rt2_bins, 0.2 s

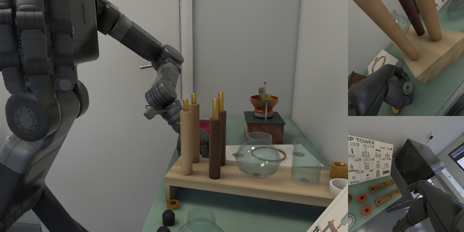R 287 -501 348, 0 0 -100, 50 -87 0, 96, tips 15 -12 123, 21 106 124, 4 106 125, -13 107 122, -28 104 102. L 368 19 16, 0 0 -100, -96 27 0, 36, tips 15 -21 124, 24 -72 125, 6 -72 125, -10 -42 56, -22 -42 51. Base. Camera 440 -759 377, -15 95 -26, 99 15 -3

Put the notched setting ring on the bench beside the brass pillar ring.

0 128 128 128 128 128 128 0 128 128 128 128 128 128 128 128 128 128 128 128 128 128 128 128 128 128 128 128 128 134 128 131 128 128 125 128 128 125 128 128 128 130 129 130 131 128 128 128
